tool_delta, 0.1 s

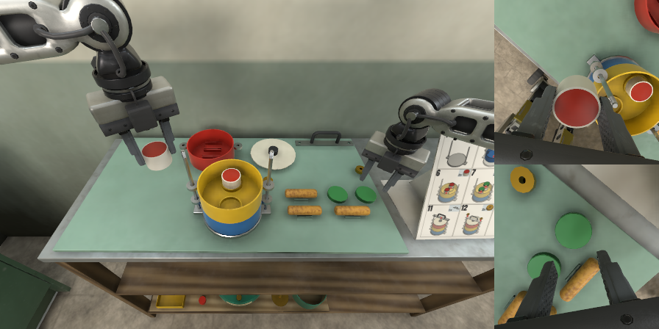R 324 422 349, 0 100 0, 77 0 -64, 45. L -168 269 292, 0 100 0, 85 0 53, 46. Base. Head 0 46. Camera 518, 0 72 69, 100 0 0

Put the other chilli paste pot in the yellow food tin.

R500500500 L466513502500500517497 B500500500
